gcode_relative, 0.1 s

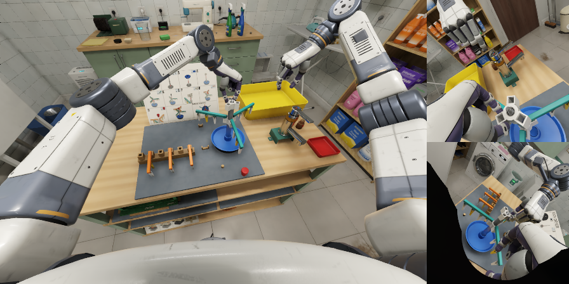R 615 -293 312, 0 0 -100, -17 99 0, 22, tips 15 21 124, 15 73 125, 6 44 74, -10 40 66, -21 39 60. L 618 -90 258, -13 -3 -99, -18 98 0, 5, tips 18 -31 124, 18 -57 126, 6 -45 63, -10 -43 56, -22 -42 51. Camera 126 -3 596, 63 -2 -78, -4 -100 0

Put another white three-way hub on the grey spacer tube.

T1 G91 G1 X0.0 Y0.0 Z0.0 A0.0 B0.0 C0.0 S22.0
T2 G91 G1 X0.0 Y0.0 Z0.0 A0.0 B0.0 C0.0 S0.0
T2 M100 (thumb) -0.5 7.5 2.0
T2 M100 (index) -0.5 -7.1 2.5
